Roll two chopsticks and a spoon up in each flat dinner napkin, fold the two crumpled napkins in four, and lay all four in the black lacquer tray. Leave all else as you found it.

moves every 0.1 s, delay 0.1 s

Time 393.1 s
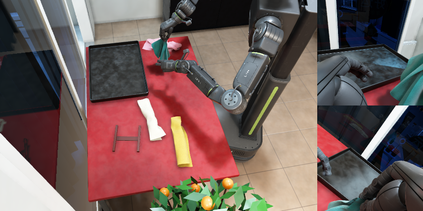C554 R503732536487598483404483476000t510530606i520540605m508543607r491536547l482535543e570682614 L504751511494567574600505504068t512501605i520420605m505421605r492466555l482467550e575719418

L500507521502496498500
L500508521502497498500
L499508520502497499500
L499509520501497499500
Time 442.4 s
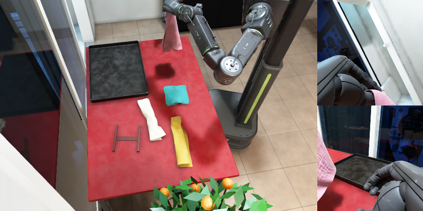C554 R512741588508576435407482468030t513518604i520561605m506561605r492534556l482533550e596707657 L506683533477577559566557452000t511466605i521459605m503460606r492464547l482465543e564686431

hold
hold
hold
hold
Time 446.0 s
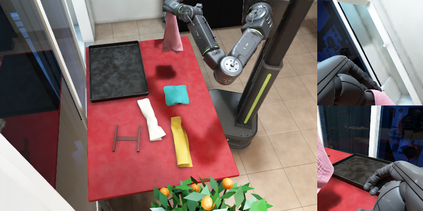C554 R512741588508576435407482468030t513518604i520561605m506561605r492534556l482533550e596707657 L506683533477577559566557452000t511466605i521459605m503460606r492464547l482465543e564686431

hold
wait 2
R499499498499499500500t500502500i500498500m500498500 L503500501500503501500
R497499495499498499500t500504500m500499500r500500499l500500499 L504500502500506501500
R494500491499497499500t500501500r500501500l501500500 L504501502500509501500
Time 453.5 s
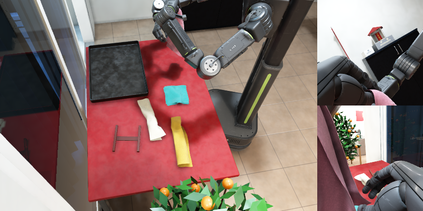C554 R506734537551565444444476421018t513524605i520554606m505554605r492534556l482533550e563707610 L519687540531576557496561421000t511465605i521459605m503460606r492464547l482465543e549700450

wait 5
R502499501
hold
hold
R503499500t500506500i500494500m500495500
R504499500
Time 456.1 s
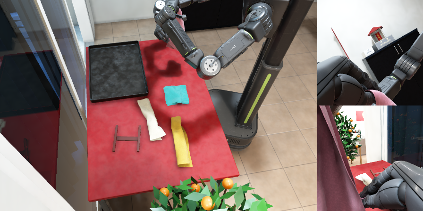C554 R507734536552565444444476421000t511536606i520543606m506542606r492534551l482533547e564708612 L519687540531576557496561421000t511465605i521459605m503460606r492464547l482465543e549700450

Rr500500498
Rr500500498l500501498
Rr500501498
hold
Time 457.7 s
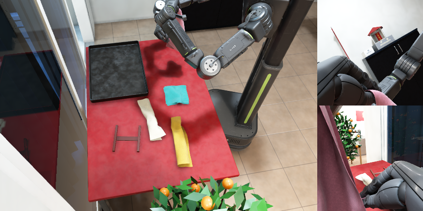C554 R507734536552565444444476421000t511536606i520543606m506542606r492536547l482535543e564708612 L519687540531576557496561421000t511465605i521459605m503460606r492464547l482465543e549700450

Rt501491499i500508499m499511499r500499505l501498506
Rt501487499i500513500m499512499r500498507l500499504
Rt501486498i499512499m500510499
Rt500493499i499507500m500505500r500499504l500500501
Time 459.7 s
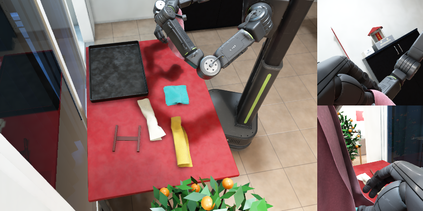C554 R507734536551565444444476421020t512523605i520555605m505556605r492533556l482533550e563708612 L519687540531576557496561421000t511465605i521459605m503460606r492464547l482465543e549700450

R490493508t500499500
R489494509
R490496511
R492499513501500500500
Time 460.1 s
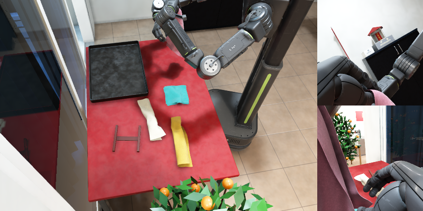C554 R504732539552564444444476421024t512521604i520557605m505558605r492533556l482533550e562705609 L519687540531576557496561421000t511465605i521459605m503460606r492464547l482465543e549700450

R493500514502501500500
R493501515503502500500
R493503515504502499500
R494504515505503498500
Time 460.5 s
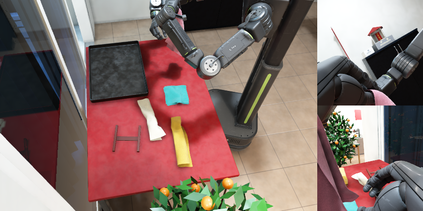C554 R500733543551566444443478421024t512521605i520557605m505558605r492533556l482533550e560703608 L519687540531576557496561421000t511465605i521459605m503460606r492464547l482465543e549700450

R495506513506503497500
R496508511507504496500
R500511507507504496500
R503513504506504496500
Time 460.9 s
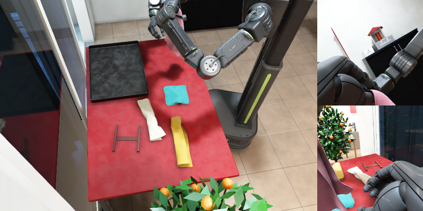C554 R498735548552567447439486422024t512521605i520557605m505558605r492533556l482533550e560701608 L519687540531576557496561421000t511465605i521459605m503460606r492464547l482465543e549700450

R505512502504503497500
R505509501503502497500
hold
hold
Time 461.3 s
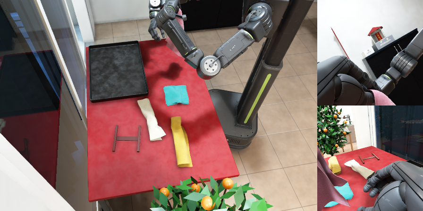C554 R499740548553568449436492424024t512521605i520557605m505558605r492533556l482533550e560703608 L519687540531576557496561421000t511465605i521459605m503460606r492464547l482465543e549700450

hold
R503499501
hold
hold
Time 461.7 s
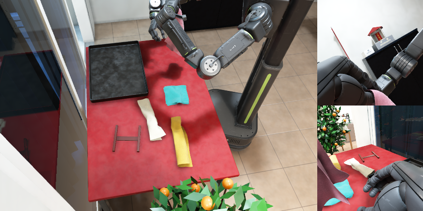C554 R499740548553568449436493424024t512521605i520557605m505558605r492533556l482533550e561703609 L519687540531576557496561421000t511465605i521459605m503460606r492464547l482465543e549700450

hold
hold
hold
hold
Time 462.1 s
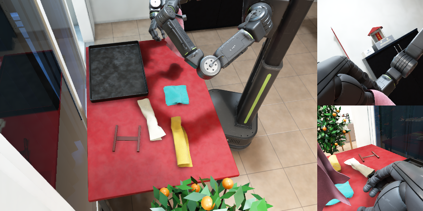C554 R499740548553568449436493424024t512521605i520557605m505558605r492533556l482533550e561703609 L519687540531576557496561421000t511465605i521459605m503460606r492464547l482465543e549700450

hold
hold
hold
hold
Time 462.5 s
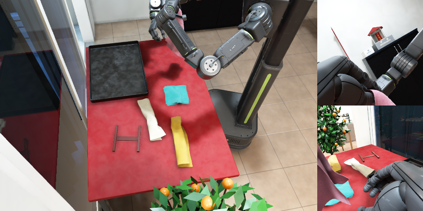C554 R499740548553568449436493424024t512521605i520557605m505558605r492533556l482533550e561703609 L519687540531576557496561421000t511465605i521459605m503460606r492464547l482465543e549700450

hold
hold
hold
R505499497501501501500
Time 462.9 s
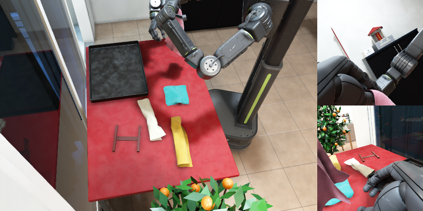C554 R499740548553568449436493424024t512521605i520557605m505558605r492533556l482533550e561703609 L519687540531576557496561421000t511465605i521459605m503460606r492464547l482465543e549700450

R508499493502501501500
R511500490503501500500
R512501489503501500500
R513502488503501500500
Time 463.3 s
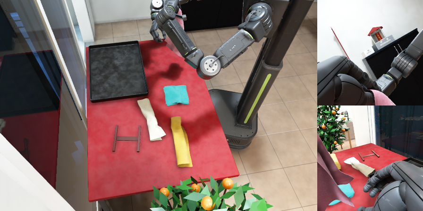C554 R502740545552569451435495424024t512521605i520557605m505558605r492533556l482533550e562704612 L519687540531576557496561421000t511465605i521459605m503460606r492464547l482465543e549700450

R513503488
R514504488e503503506
R514505489
R513506490
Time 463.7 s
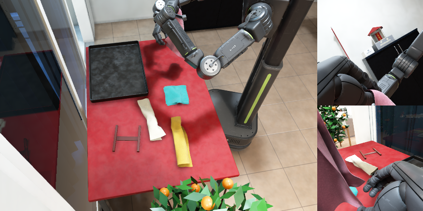C554 R506742541552570451434496425024t512521605i520557605m505558605r492533556l482533550e563706614 L519687540531576557496561421000t511465605i521459605m503460606r492464547l482465543e549700450

R511506493
R508506494
R506505496
hold
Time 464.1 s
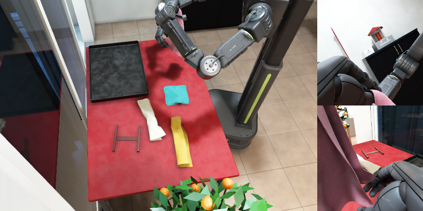C554 R508744538552570451434496425024t512521605i520557605m505558605r492533556l482533550e564708615 L519687540531576557496561421000t511465605i521459605m503460606r492464547l482465543e549700450

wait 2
R502499501t500503500i500498500m500498500
Rt500506500i500495500m500496500
Rm500496500
Rt500505500i500495500m500496500
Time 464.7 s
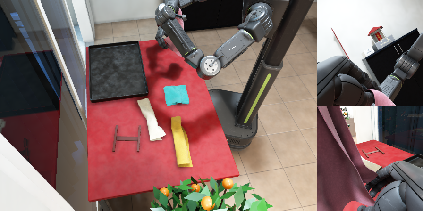C554 R509744538552570451434496425017t512525605i520554605m505555605r492533556l482533550e564708615 L519687540531576557496561421000t511465605i521459605m503460606r492464547l482465543e549700450

Rt500505500i500495500m500496500
Rt500505500i500495500m500496500
Rt500505500i500495500m500496500
Rt500505500i500495500m500496500
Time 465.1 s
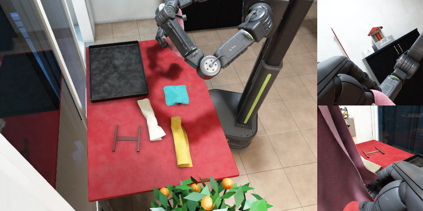C554 R509744538552570451434496425006t512531605i520548605m505550605r492533556l482533550e564708615 L519687540531576557496561421000t511465605i521459605m503460606r492464547l482465543e549700450

Rt500505500i500495500m500496500
Rt500505500i500494499m500495500
Rt500507499i500494498m500495500
Ri500494498m500494500
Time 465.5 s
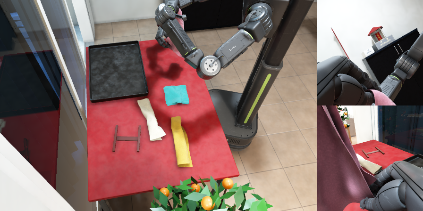C554 R509744538552570451434496425000t513533606i520544606m505546606r492533556l482533550e564708615 L519687540531576557496561421000t511465605i521459605m503460606r492464547l482465543e549700450

Rt500504499m500494500
Rm500492499
Rt501510497i498498499m499496497r500500499
Rt501516495i497496499m499494496r500500498l500500498
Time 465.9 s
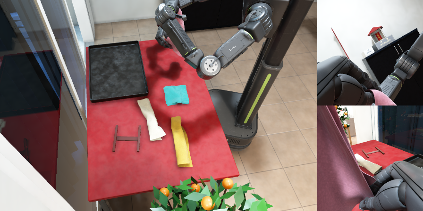C554 R509744538552570451434496425000t512531606i521541605m506543607r492533556l482533550e564708615 L519687540531576557496561421000t511465605i521459605m503460606r492464547l482465543e549700450

Rt502519494i497495498m499493495r500500497
Rl500500498
Rr500500498l500500498
Rm498492496r500500498
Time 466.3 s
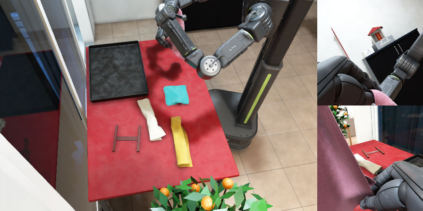C554 R509744538552570451434496425000t512534606i520543606m507544607r492533553l482533548e564708615 L519687540531576557496561421000t511465605i521459605m503460606r492464547l482465543e549700450

Rr500500498l501500498
Rr500500498
Rr500500498l500500498
Rr500500498
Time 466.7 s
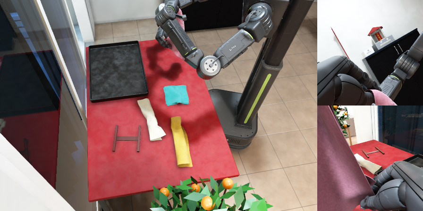C554 R509744538552570451434496425000t512534606i520543606m505544607r492533550l483533545e564708615 L519687540531576557496561421000t511465605i521459605m503460606r492464547l482465543e549700450

Rr500501498l500500498
Rl500501498
Rl500501499
Rr500501499
R501498503501501501500l500501499 L501500499500498500500
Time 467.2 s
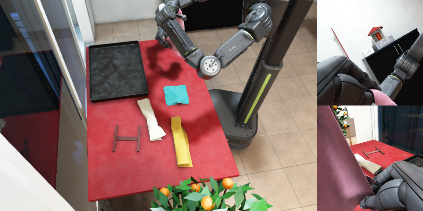C554 R509744538552570451434496425000t512534606i520543606m505544607r492534548l482534543e564708615 L519687540531576557496561421000t511465605i521459605m503460606r492464547l482465543e549700450

R500497507501503503500 L500501497500495499500
R498494512501504505500r499501499 L498503494500491498500
R496492516501506507500t502516495 L497504492500488497500
R495490519501507508500 L496505491500486496500e515495481
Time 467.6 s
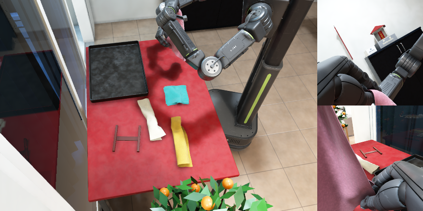C554 R508743540548573451432495427000t511534606i520543606m505544607r492535547l482535542e565708619 L518688539528575559502562421000t511465605i521459605m503460606r492464547l482465543e552700447

R494490520501507509500r500501500 L496505490500486496500
R494489520501507508500 L496506490501485496500
R494489520502507508500t502516495 L496507490501485496500
R494489519502508508500 L495507491501485496500
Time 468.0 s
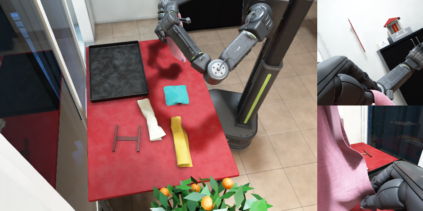C554 R505740547536578448427489433000t511534606i520543606m505544607r492536547l482535542e568707627 L516690535521574564518561423000t511465605i521459605m503460606r492464547l482465543e559698439

R495489519502508509500 L495507491501485496500
R495488519502508509500 L495507492501485496500
R494488519503508508500 L495508492501485496500
R494487518503509508500 L495509492502485496500
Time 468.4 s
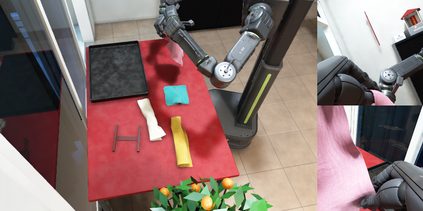C554 R502737553523582448422483440000t511534606i520543606m505544607r492536547l482535542e571705634 L513693532513572568535561429000t511465605i521459605m503460606r492464547l482465543e564696434

R494487517503509508500 L494509492502485496500
R494487517503509508500 L494509492502485496500
R494487517504509508500e505486515 L494509493502485496500
R494486517504509508500 L494510493502485497500
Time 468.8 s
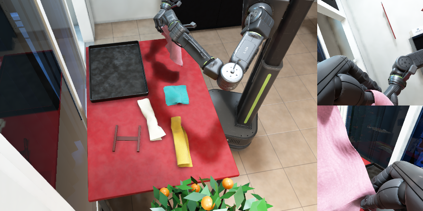C554 R499733559509586450418478447000t511534606i520543606m505544607r492536547l482535542e573701640 L511696529504570571550560438000t511465605i521459605m503461606r492464547l482465543e570692430

R494485516504509508500 L494510494502485497500
R494486516504510508500 L493511493502485497500
R493485516504510508500 L493511494503485497500
R493486515505510508500 L493511494503485497500
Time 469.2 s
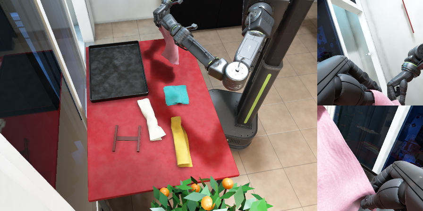C554 R496728565496589454415473456000t511534606i520543606m505544607r492536547l482535542e575697645 L507700527494568573562560450000t511465605i521459605m503461606r492464547l482465543e573688427

R494486514505509507500 L494510495503487498500
R495487512504508506500 L495509495502488498500
R495486512504508506500 L496510496502488498500
R494485513505510507500 L494512496503487498500
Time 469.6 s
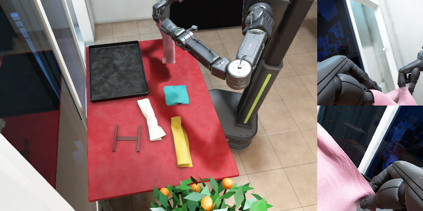C554 R493724569484590460413468463000t512534606i520543606m505544607r492536547l482535542e576695647 L505704525484566573571559462000t511465605i521459605m503461606r492464547l482465543e574686426

R493483514506511507500 L492513496504485498500
R492482514506511507500 L490514494504484498500
R492482513506511507500 L491514494504484499500e511546512
R493483513506511507500 L491514494503485499500e510543514
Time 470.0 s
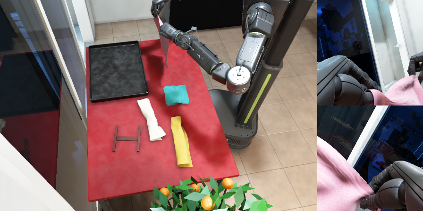C554 R490718574472591469412463472000t512534606i520543606m505544606r492536547l482535542e577694647 L501708524474564573578558477000t512465605i521459605m503461606r492464547l482465543e578701428

R495485511505510506500 L492513496503487499500
R495486509505508505500 L493511497502489499500
R496489507504506503500 L495508498502491499500
R497491505503505502500 L497506499501493500500
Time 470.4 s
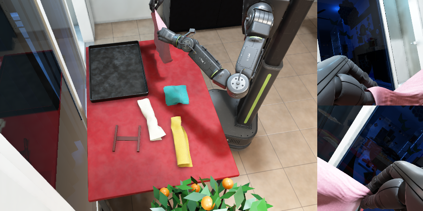C554 R487713578463590478411459479000t512534606i520543606m505544606r492536547l482535542e576694647 L498713522464562570581557491000t512465605i521459605m503461606r492464547l482465543e581712433

L499504499
hold
R501499501500500501500
hold
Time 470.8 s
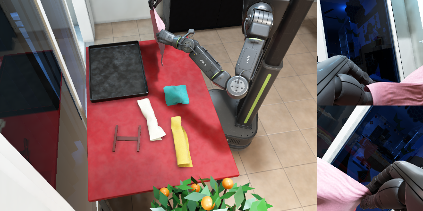C554 R487711579461590481411458482000t512534606i520543606m505544606r492536547l482535542e576693647 L497714521461561569582558495000t512465605i521459605m503461606r492464547l482465543e582716435

hold
hold
hold
hold
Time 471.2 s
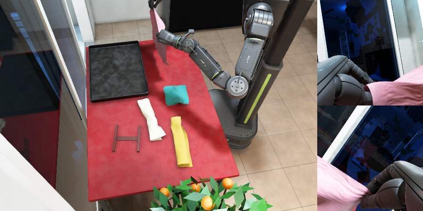C554 R486711579461590481411457481000t512534606i520543606m505544606r492536547l482535542e576693647 L497714521461561569582558495000t512465605i521459605m503461606r492464547l482465543e582716435

hold
hold
hold
hold
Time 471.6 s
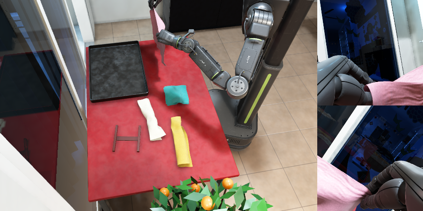C554 R486711579461590481411458481000t512534606i520543606m505544606r492536547l482535542e576693647 L497714521461561569582558495000t512465605i521459605m503461606r492464547l482465543e582716435

hold
hold
hold
hold
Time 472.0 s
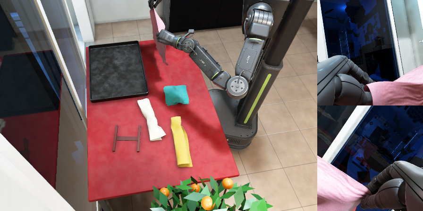C554 R486711579461590481411458481000t512534606i520543606m505544606r492536547l482535542e576693647 L497714521461561569582558495000t512465605i521459605m503461606r492464547l482465543e582716435

hold
hold
hold
hold
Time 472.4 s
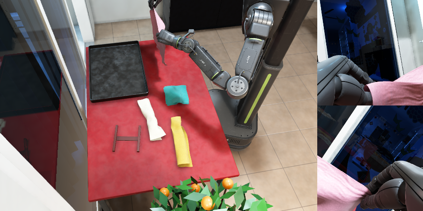C554 R486711579461590481411458481000t512534606i520543606m505544606r492536547l482535542e576693647 L497714521461561569582558495000t512465605i521459605m503461606r492464547l482465543e582716435

hold
hold
hold
hold
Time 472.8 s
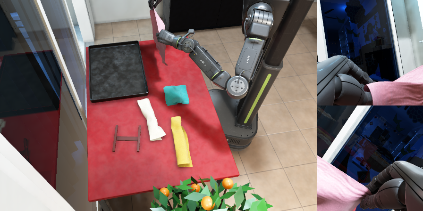C554 R486711579461590481411458481000t512534606i520543606m505544606r492536547l482535542e576693647 L497714521461561569582558495000t512465605i521459605m503461606r492464547l482465543e582716435

hold
R497500500 L497502500
R492502499 L492505500
R486504498500500501500e492499491 L485510499
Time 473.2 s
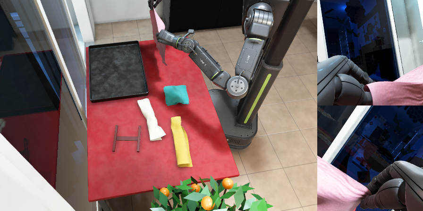C554 R485712579461590481411458481000t512534606i520543606m505544606r492536547l482535542e575693646 L496715521461561569582558495000t512465605i521459605m503461606r492464547l482465543e581716435

R482507497e491500489 L481514498
R482508497e491501488 L480517497
R484510498499500501500e493504489 L481519498
R489514499e495506491 L485521498
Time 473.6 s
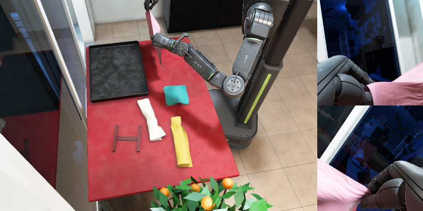C554 R479715578460590481412457481000t512534606i520543606m505544606r492536547l482535542e572694642 L489721521461561569582558495000t512465605i521459605m503461606r492464547l482465543e578717437

R493518499 L488522499
R496521500500501500500 L492525500
R499521500501500499500 L494526501
R503518501501500498500 L497527501
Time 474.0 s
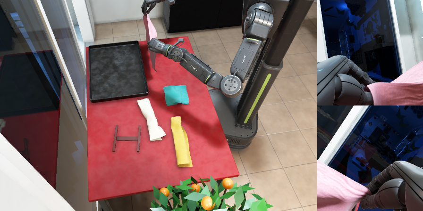C554 R476721578460590481412457482000t512534606i520543606m505544606r492536547l482535542e572697640 L485729520461561569582558495000t512465605i521459605m503461606r492464547l482465543e577720440

R509515502501500498500 L500527502
R519511504500500497500 L507523502500500499500
R528510505501500496500 L515518503500500498500
R530510506501500495500 L522512504500500498500
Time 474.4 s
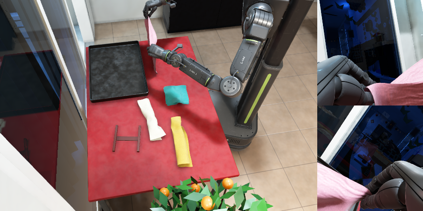C554 R481727578463591482410460481000t512534606i520543606m505544606r492536547l482535542e574699642 L486738521462561569582557495000t512465605i521459605m503461606r492464547l482465543e580724442

R528510505501500496500 L526510505500500497500
R524512504501500496500 L527510505500500497500
R523514504501500495500 L526512505500500497500
R523515504501500495500 L525514505500500497500
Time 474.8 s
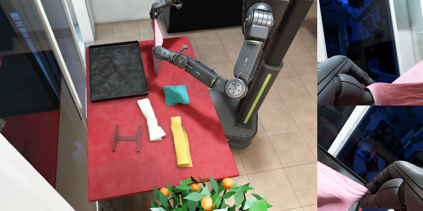C554 R490731580468593483408465481000t512534606i520543606m505544606r492536547l482535542e578701646 L494742522464563569584554495000t512465605i521459605m503461606r492464547l482465543e587727442

R523516504501500495500e510502509 L524515504500500497500
R523517504501500496500e510502509 L524516504499500497500
R522517504501500496500 L524516504499500496500
R521517504501500495500 L523516504500500496500
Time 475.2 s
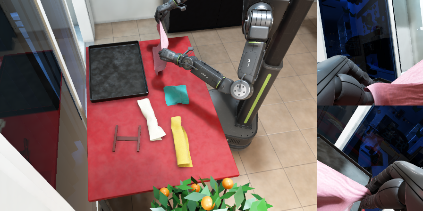C554 R498737581473595484407470481000t512534606i520543606m505544606r492536547l482535542e582702649 L503747524466564569586551495000t512465605i521459605m503461606r492464547l482465543e594730443

R521516503501500495500 L523516504500500496500
R521516504501500495500 L523517504500501497500
R521515503501500495500 L523517503500501497500
R521515504501500495500 L524516503500500497500
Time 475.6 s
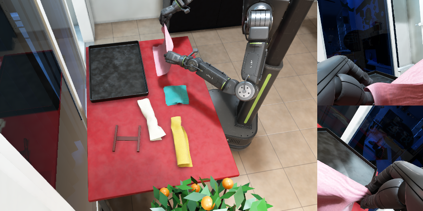C554 R505742582478596485405476480000t512534606i520543606m505544606r492536547l482535542e586704651 L510753525469566569588547495000t512465605i521459605m503461606r492464547l482465543e600732444

R520516503501500495500 L524516503500500497500
R520516503501500495500 L524516504500500497500
R520516503501500495500 L523516504
R519515504501500494500 L522516503500500497500
